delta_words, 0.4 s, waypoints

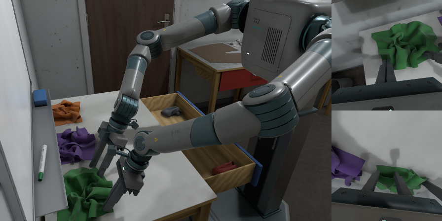R -221 662 711, -40 87 -29, 59 0 -81, 52. L -150 671 556, -48 87 -15, -30 0 95, 2. Base. Camera 1469, 2 49 87, 100 -5 0

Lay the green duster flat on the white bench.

R down 12 near 1 L down 1 tipaway 0 close 2 B500500500
